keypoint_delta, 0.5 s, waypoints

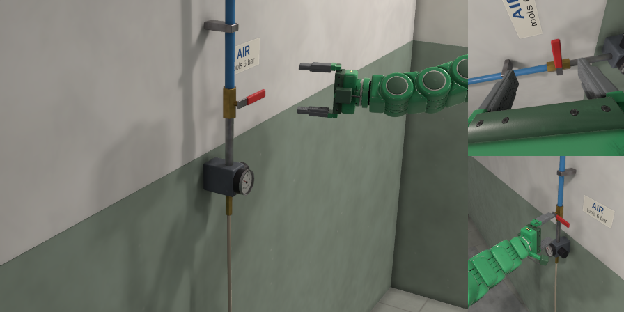R 166 510 1759, -98 -1 21, -1 100 -2, 94. Camera 1769, 0 36 93, 100 -1 0

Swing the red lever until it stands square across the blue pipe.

R502500500500500500500500500
